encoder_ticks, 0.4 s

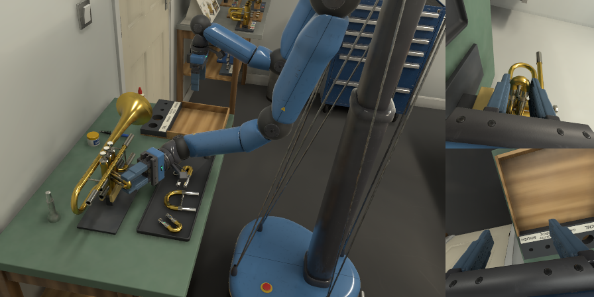R joints 2 10 103 0 -113 -2, 486 -226 142, 0 0 -100, 0 100 0, 94. L joints -6 7 59 -97 -73 25, 527 383 110, 41 91 0, 0 0 100, 33. Torso joints 763. Base. Camera 155 1152 826, 12 -81 -57, -98 -20 7
2065,2161,3218,2048,764,2031,94,1982,2129,2724,941,1214,2329,33,763,0,0,2048

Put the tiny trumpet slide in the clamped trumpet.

2066,2161,3218,2048,765,2030,94,1974,2148,2698,942,1207,2336,0,763,0,0,2048
